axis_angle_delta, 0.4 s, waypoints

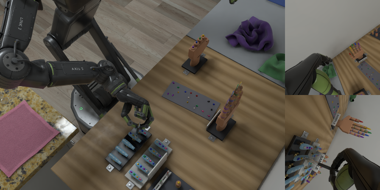R 527 -295 904, 63 -67 -41, 69 72 -11, 1, tips 17 39 107, 18 56 110, 4 55 115, -10 43 56, -22 42 51. L 521 95 1201, 0 0 -100, -100 0 0, 96, tips 15 12 123, 21 -106 124, 4 -106 125, -13 -107 122, -28 -104 102. Base. Camera 834 -586 1757, -38 40 -84, 77 64 -4

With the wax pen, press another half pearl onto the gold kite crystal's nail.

right position: -0.3 5.1 2.2; rotation: 0.02 0.02 1.00 8.7; gripper: 0.0; thumb: 0.3 1.7 -1.4; index: 0.5 -2.1 -1.7; middle: 0.1 -0.5 -0.3; ring: 0.0 0.0 0.0; little: 0.0 0.0 0.0
left position: 0.1 -0.1 0.0; rotation: 0.44 0.89 -0.12 0.1
base: 0.0 0.0 0.0
